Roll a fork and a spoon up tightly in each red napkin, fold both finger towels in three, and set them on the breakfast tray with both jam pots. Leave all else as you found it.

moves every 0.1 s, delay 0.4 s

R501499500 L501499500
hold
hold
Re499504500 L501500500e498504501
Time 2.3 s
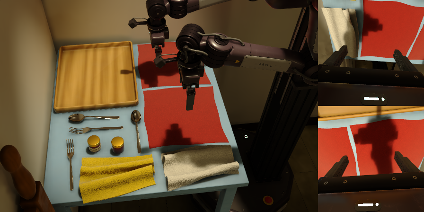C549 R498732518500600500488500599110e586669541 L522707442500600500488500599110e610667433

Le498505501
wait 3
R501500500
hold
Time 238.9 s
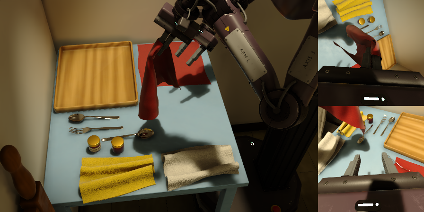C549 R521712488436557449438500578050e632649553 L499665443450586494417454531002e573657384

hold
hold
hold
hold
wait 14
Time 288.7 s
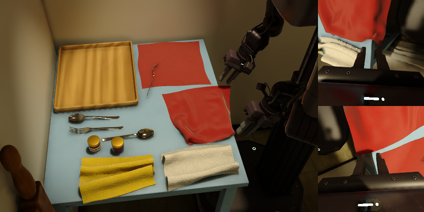C549 R565751502458591495409458506024e608647570 L573751437452587489587549507024e587661376

R469494489501502491496 L475493498503500491500
R470496490501502492500 L475495498503500491500e527499496
R471497490500502493497 L475497498502500491500
R470499489500503493500 L473498498502500491500
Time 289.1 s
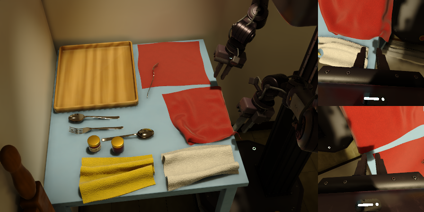C549 R559745501472596496405472510019e604647572 L569746436463593493592537510024e590653364

R467500488500503493500 L472500499502500491494
R465501488501503493500 L471502500501500491500
R465502488501503494497 L470503501500500492496
R466504488500503496497 L470504503501500493500
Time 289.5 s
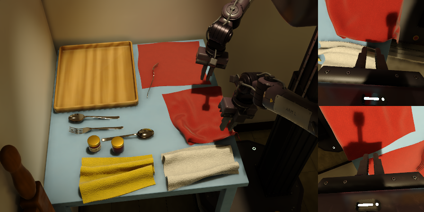C549 R543743496485599498402486513011e607656560 L556743435478597497597522511019e601653362

R467505489500504497497 L471504504501500494497
R472505491500503497500 L476505505500500495500
R479504493500502498500 L482504504500501496500
R488503495500502500500 L490502502
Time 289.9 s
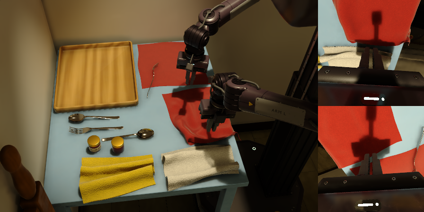C549 R528744490496600500402496518006e602666539 L543744435491600499599509512008e608663378

L497500501
hold
hold
R501508501 L502508503
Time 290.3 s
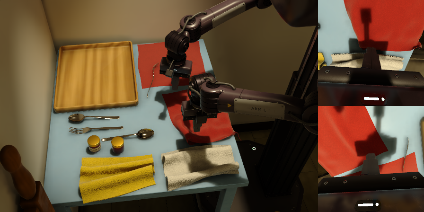C549 R515746486501600500402501522000e591669528 L532746437500600500599500511000e601667391

R500517502 L503516506
R500522504 L504521508
R500523504 L506522508
R501520502 L504519505
